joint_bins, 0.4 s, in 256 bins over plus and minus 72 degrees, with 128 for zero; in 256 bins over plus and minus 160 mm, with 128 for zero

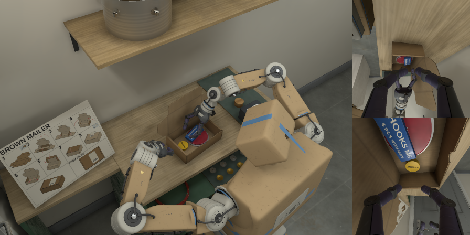R joints 124 12 -104 92 -44 21 14, 446 36 113, 14 55 -83, -98 18 -5, 42, tips 0 -29 146, 0 30 147. L joints 144 62 -114 122 -46 27 5, 405 200 172, 30 -63 -72, 94 33 10, 15, tips 0 17 145, 0 -14 145. Torso joints 329. Base. Camera -240 665 1269, 51 -42 -75, -63 -78 0

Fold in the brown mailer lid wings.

147 135 128 152 117 114 144 41 128 134 127 128 121 127 139 101 132 124 113 123 146 48 128 130 129 128 124 129 128 128 128 128
